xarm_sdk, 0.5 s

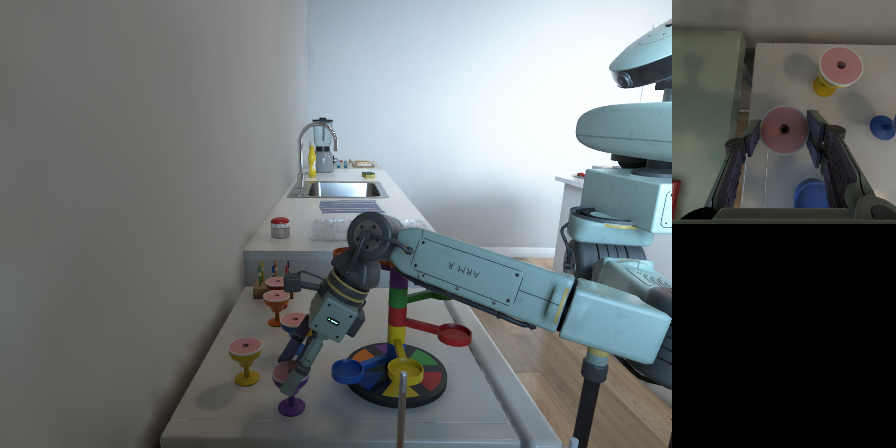R 791 168 917, 50 1 -86, 1 -100 -1, 55. Base. Camera 732 730 1292, -1 -97 -25, -100 1 0
arm.set_servo_cartesian([790.9, 168.1, 917.0, -179.6, -30.3, 0.1])
arm.set_gripper_position(392)
base.move(0.0, 0.0, 0.0)

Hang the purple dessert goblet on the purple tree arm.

arm.set_servo_cartesian([787.8, 164.5, 952.3, -179.7, -30.3, -0.9])
arm.set_gripper_position(352)
base.move(0.0, 0.1, 0.0)
